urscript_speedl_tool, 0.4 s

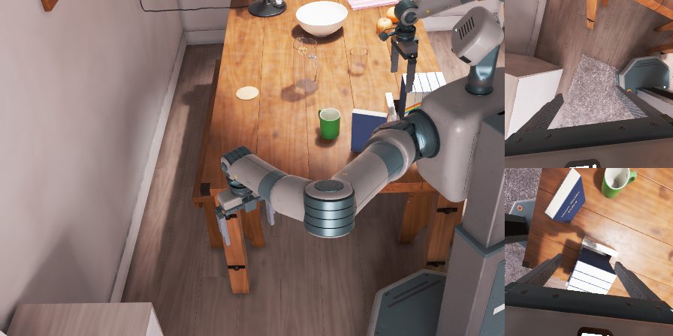R 437 1178 1727, 1 100 -2, -19 2 98, 128. L -116 1181 1047, 1 100 3, 89 -2 45, 128. Base. Camera 2169, -6 67 74, 100 9 0

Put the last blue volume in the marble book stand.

speedl(in_tool([0.227, -0.092, 0.013, 0.08, -0.06, -1.53]), a=5) # right
rq_move(0) # right
speedl(in_tool([0.000, -0.001, 0.000, 0.00, 0.00, 0.00]), a=5) # left
rq_move(0) # left
set_base([0.000, 0.000, 0.000])
